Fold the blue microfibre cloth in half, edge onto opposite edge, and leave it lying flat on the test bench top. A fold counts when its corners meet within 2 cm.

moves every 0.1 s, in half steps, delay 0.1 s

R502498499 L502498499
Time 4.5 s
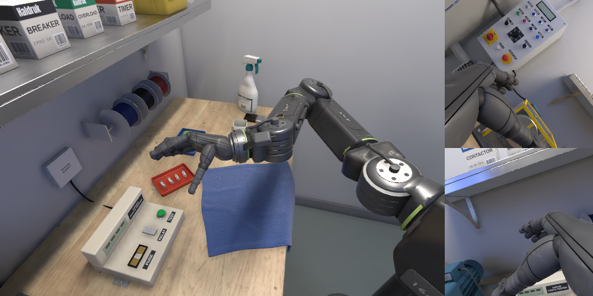C539 R479573323431537438427466560080t513490603i518589604m503590605r489590602l476588586e564579400 L515587197445483582582506556081t513510603i518411604m503411605r489410602l476412586e626629168

R502494499 L502494501
R502486501e498488501 L502486501e500488500
R502472501e500472500 L502472501e500474500
R504456501e500458500 L504456499e500458500
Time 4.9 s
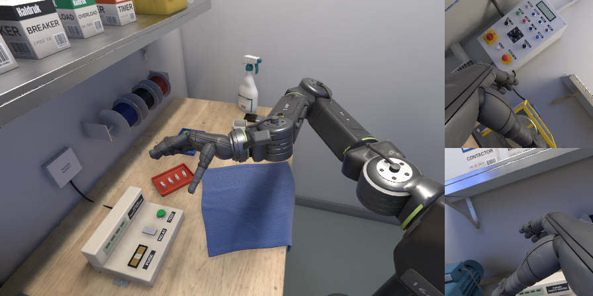C539 R478572323431537438427466559080t513490603i518589604m503590605r489590602l476588586e564579400 L515586197445483582582506556081t513510603i518411604m503411605r489410602l476412586e626628168

R504442501e498450499 L504442499e498448499
R504434499e496448499 L504434499e498442499
R502434499e496444499 L502434501e496440499
R502438499e498442499 L502438501e498442501
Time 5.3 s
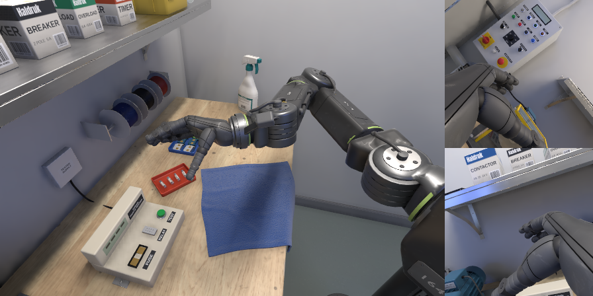C539 R479563323431537438427466560080t513490603i518589604m503590605r489590602l476588586e564572400 L515577196445483582582506556081t513510603i518411604m503411605r489410602l476412586e625620168

R502442499e498442501 L502442501e498444501
R504442501e498444501 L502444501e500444500
R504442501e498444501 L502444499e500444500
R504440501e498444501 L502440499e500442500
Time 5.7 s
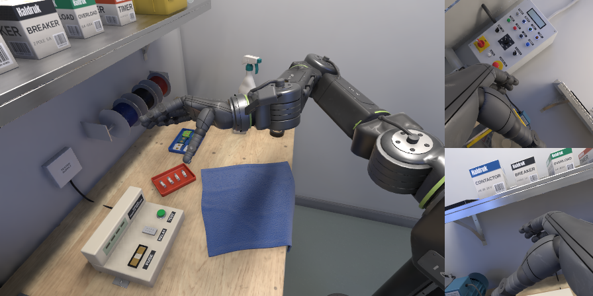C539 R479554323431537438427466560080t513490603i518589604m503590605r489590602l476588586e564562400 L515567197445483582582506556081t513510603i518411604m503411605r489410602l476412586e625611168

R502440499e498442499 L504438499e500442500
R502442499e498442499 L504442501e500444500
R502444499e498444499 L504446501e500446500
R502446499e498446501 L502446501e500448500
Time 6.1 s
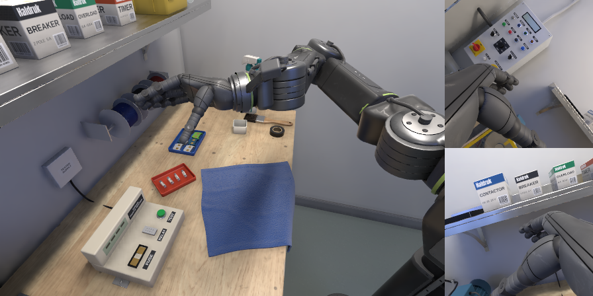C539 R478544323431537438427466560080t513490603i518589604m503590605r489590602l476588586e564553400 L515558197445483582582506556081t513510603i518411604m503411605r489410602l476412586e625601168

R504448501e500448500 L502448499e498448501
R504452501e500448500 L502452499e501450502
R504462501e502450499 L502462499e503456503
R502476499e501466502 L504476501
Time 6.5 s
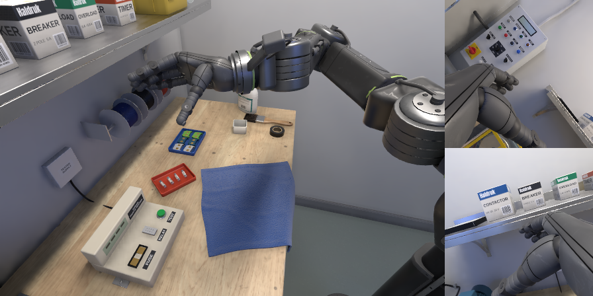C539 R479536323431537438427466560080t513490603i518589604m503590605r489590602l476588586e564544400 L515550196445483582582506556081t513510603i518411604m503411605r489410602l476412586e625593168

R502488499
hold
L502496499
hold
hold
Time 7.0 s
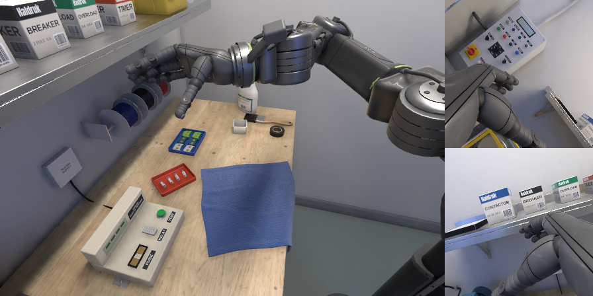C539 R478534323431537438427466559080t513490603i518589604m503590605r489590602l476588586e564540400 L515548196445483582582506556081t513510603i518411604m503411605r489410602l476412586e626589168

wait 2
Ri499500500m500489500r500496501
Ri497500500m500467492r500476499l501487505
Ri496500500m501452473r501449481l504461502
Ri496500500m502461461r502451459l506447481
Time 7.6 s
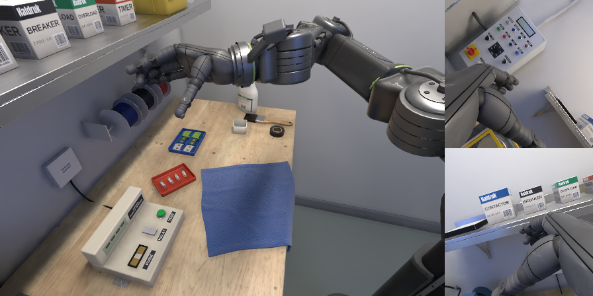C539 R478534323431537438427466560075t513490603i516589604m503566602r489574603l477580589e564540400 L515548196445483582582506556081t513510603i518411604m503411605r489410602l476412586e626589168

Rm502481467r503472456l505461461
Rr502494472l503484465
Rm500499494r500500490l501499483
Rr500500498l500501494
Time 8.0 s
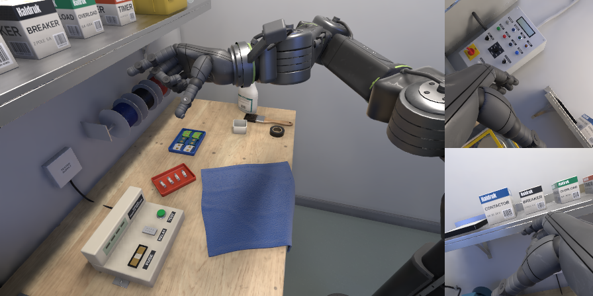C539 R478534323431537438427466560061t513489603i513589604m505537564r492534557l482532554e564540400 L515548196445483582582506556081t513510603i518411604m503411605r489410602l476412586e626589168

Rr500500499
R501500496502498499500
R497502488508496498500
R491504480513494495500
R485508467519490493500e457496486
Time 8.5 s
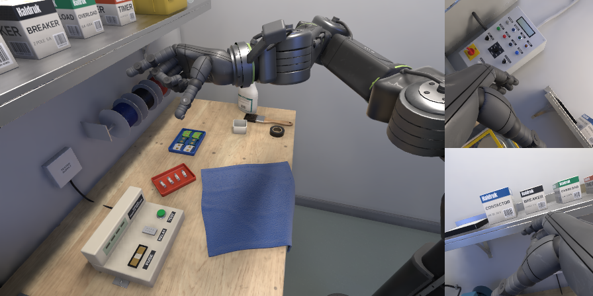C539 R478535322432538437427465558061t513489603i513589604m505536563r492534556l482533550e563540400 L515548197445483582582506556081t513510603i518411604m503411605r489410602l476412586e626589168

R480514454524486490500e443494480
R475522442529480486500e434498476
R472530433533474483500e424506468
R473538426534470479500e416524464
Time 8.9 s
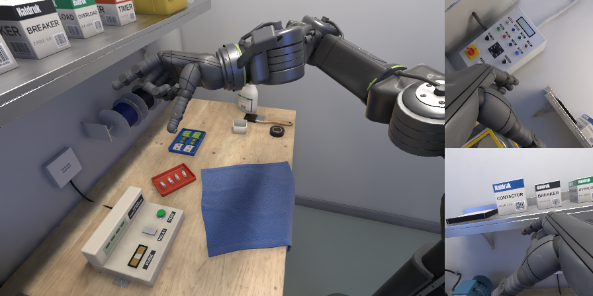C539 R475537316439550438421463549061t513489603i513589604m505536563r492534556l482533550e555539397 L515548196445483582582506556081t513510603i518411604m503411605r489410602l476412586e626589168

R476548424531464477500e413542459
R477560425528458472500e416562454
R481570433523454469500e423586452 Le500502500
R484582444516450467500e438606452
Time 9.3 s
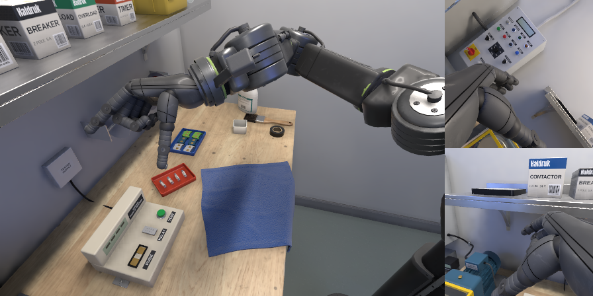C539 R471545304458567439409467526061t513489603i513589604m505536563r492534556l482533550e542545391 L515548196445483582582506556081t513510603i518411604m503411605r489410602l476412586e626589168

R486594469506450467500e462630456
R485606500496452468500e490646461
R488618534486456469500e518656466
R492632574478462471500e553662474
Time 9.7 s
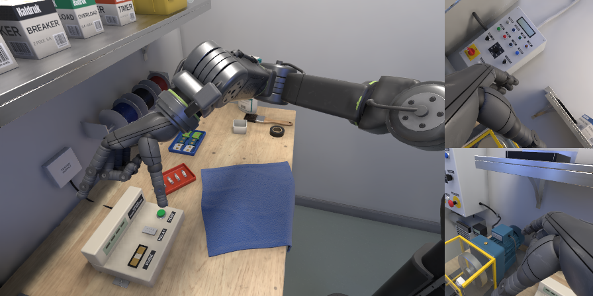C539 R469560296489576436401484497061t513489603i513589604m505536563r492534556l482533550e534563383 L515548196445483582582506556081t513510603i518411604m503411605r489410602l476412586e626589168

R500646614471472476500e586656482
R515658655467484484500e620640492
R534666696467498492500e649620501
R562672732470512497500e671594505
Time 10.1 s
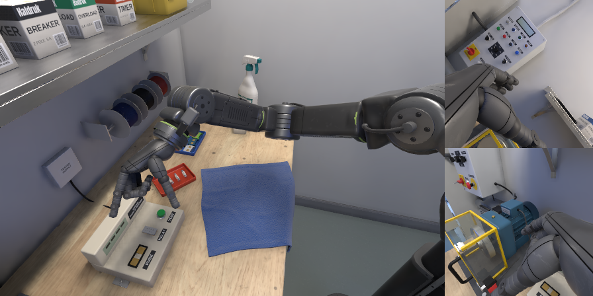C539 R468582311513566426402497480060t513489603i513589604m505536563r492534556l482533550e545589380 L515548196445483582582506556081t513510603i518411604m503411605r489410602l476412586e626589168

R597678762479528499500e686566508
R637680781493540498500e696538507
R680674788506548492500e697510505
R717650780516550490500e692486500
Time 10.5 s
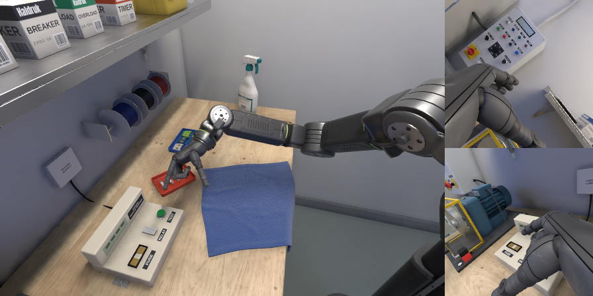C539 R480611350504553416400496492060t513489603i513589604m505536563r492534555l482533550e574603380 L515548197445483582582506556081t513510603i518411604m503411605r489410602l476412586e626589168

R743616761524550488500e679464497
R755576734528546489500e663450491
R748540700532540490500e642442488
R728512664532534490500e618440486
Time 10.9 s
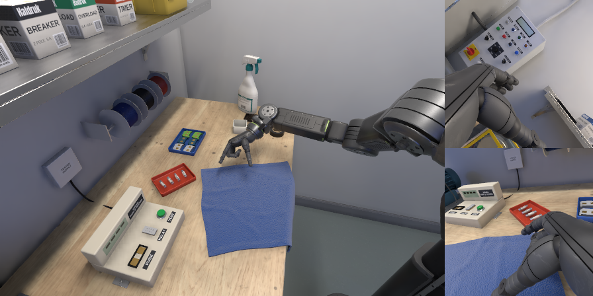C539 R516632394484561423402501521060t513489603i513589604m505536563r492534555l482533550e604599380 L515548197445483582582506556081t513510603i518411604m503411605r489410602l476412586e626589168

R697492631529528491500e595444486
R659482595525522492500e572454490
R612482564517514494500e547466492
R565488537511508495500e528478495
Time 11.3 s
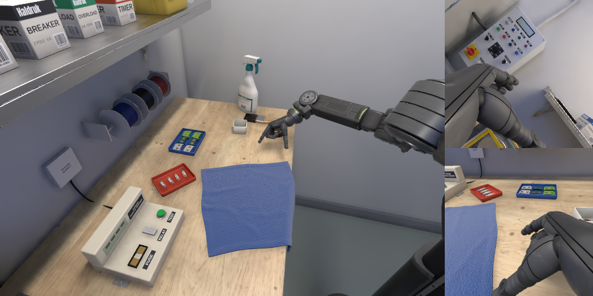C539 R550633419474574437408500539060t513489603i513589604m505536563r492534555l482533550e622590377 L515548197445483582582506556081t513510603i518411604m503411605r489410602l476412586e626589168

R529494515
hold
hold
hold
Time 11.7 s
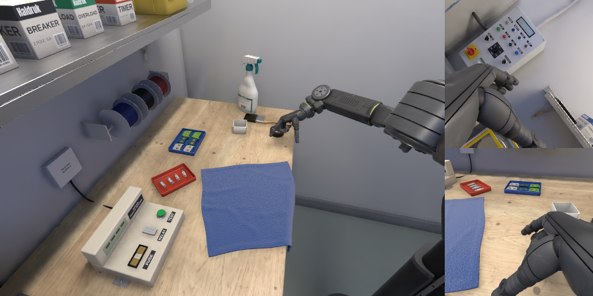C539 R558632424473577442409500542060t513489603i513589604m505536563r492534555l482533550e625588377 L515548197445483582582506556081t513510603i518411604m503411605r489410602l476412586e626589168

hold
R498504486500494500500t500505501i500491501
R499508471501490502500t500510501i500485501
R498516451501486502500t500512501i500485501
R497520439500484500500t500513500i500487500
